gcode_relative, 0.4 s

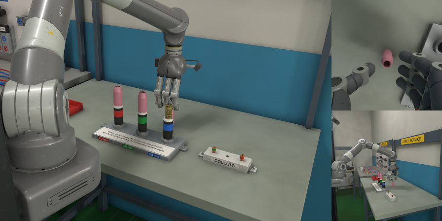R 635 106 102, 0 0 -100, -92 -38 0, 45, tips 0 -35 176, 30 32 178, 0 33 178, -30 32 178. Camera -243 -601 570, 70 58 -41, 65 -76 3

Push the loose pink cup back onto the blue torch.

G91 G1 X-0.7 Y-0.2 Z-40.8 A0.0 B0.0 C0.0 S44.4
